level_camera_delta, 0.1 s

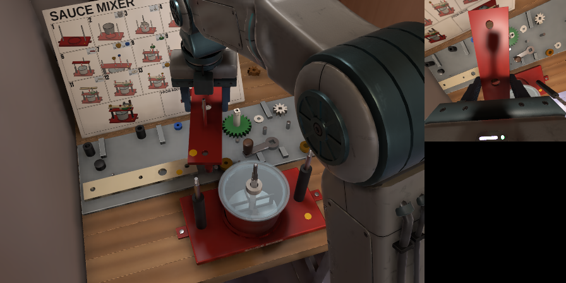R -30 526 527, -1 100 9, 100 1 -2, 60. Camera 1599, -3 77 64, 100 4 0

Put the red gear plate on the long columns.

R519476484499465497490
